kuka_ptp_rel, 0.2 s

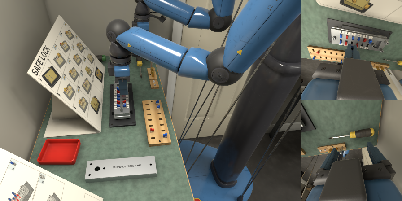R joints 24 -12 119 0 -107 -24, 329 -326 114, 0 0 -100, 0 -100 0, 94. L joints -35 12 88 0 -100 35, 430 -32 89, 0 0 -100, 0 -100 0, 5. Torso joints 828. Base. Camera 419 570 575, -11 -74 -67, -99 13 2

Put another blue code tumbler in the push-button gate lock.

L: PTP_REL {A1 0.00, A2 -0.02, A3 -2.05, A4 0.00, A5 2.06, A6 0.01}
L: GRIP(0.2)
